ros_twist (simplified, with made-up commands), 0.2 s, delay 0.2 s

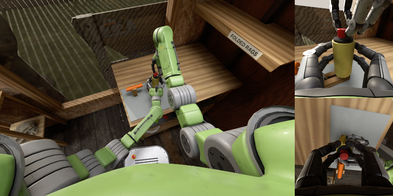R 606 -133 949, 0 0 -100, -91 -42 0, 10, tips 18 -14 145, 18 12 145, -18 19 146, -18 -18 146. L 595 -117 893, 99 -12 0, -12 -99 0, 47, tips 18 30 146, 18 -33 146, -18 -33 146, -18 31 146. Base. Camera 100 -7 1513, 49 -5 -87, -10 -100 0

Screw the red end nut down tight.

right_twist: {linear: {x: -0.037, y: 0.015, z: 0.000}, angular: {x: 0.01, y: -0.01, z: -2.24}}
right_gripper: {position: 0.000}
right_thumb: {thumb_x: 0.000, thumb_y: 0.006, thumb_z: -0.003}
right_index: {index_x: 0.000, index_y: -0.004, index_z: -0.004}
right_middle: {middle_x: 0.000, middle_y: -0.013, middle_z: -0.006}
right_ring: {ring_x: 0.000, ring_y: 0.010, ring_z: -0.006}
left_twist: {linear: {x: 0.000, y: 0.000, z: 0.000}, angular: {x: 0.00, y: 0.00, z: 0.00}}
left_gripper: {position: 0.032}
left_thumb: {thumb_x: 0.000, thumb_y: 0.000, thumb_z: 0.000}
left_index: {index_x: 0.000, index_y: -0.006, index_z: 0.006}
left_middle: {middle_x: 0.000, middle_y: -0.005, middle_z: 0.000}
left_ring: {ring_x: 0.000, ring_y: 0.005, ring_z: 0.005}
cmd_vel: {linear: {x: 0.000, y: 0.000}, angular: {z: 0.00}}
